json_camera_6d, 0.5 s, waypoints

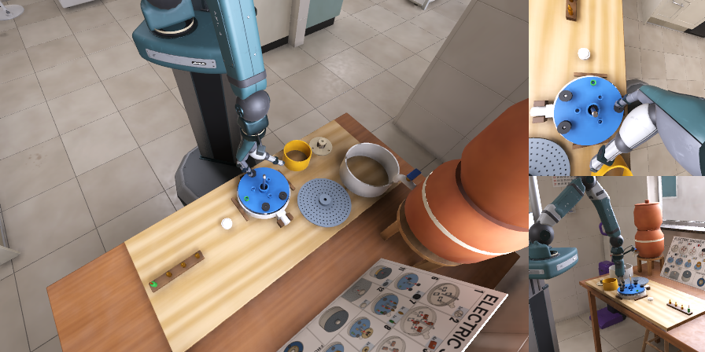R -2 -27 755, 57 48 67, -81 20 55, 96, tips 15 -12 123, 24 102 126, 14 108 124. Base. Camera 748, 2 -52 -86
{"arm": {"position": [-0.002, -0.027, 0.755], "rotation": [-0.135, 0.856, -0.499, -0.809, 0.196, 0.554], "gripper": 0.096, "thumb": [0.015, -0.012, 0.123], "index": [0.024, 0.102, 0.126], "middle": [0.014, 0.108, 0.124]}, "base": [0.000, 0.000, 0.000]}

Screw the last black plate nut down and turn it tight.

{"arm": {"position": [0.001, -0.026, 0.761], "rotation": [-0.108, 0.844, -0.525, -0.799, 0.240, 0.551], "gripper": 0.084, "thumb": [0.015, 0.000, 0.125], "index": [0.024, 0.092, 0.126], "middle": [0.006, 0.096, 0.126]}, "base": [0.000, 0.000, 0.000]}
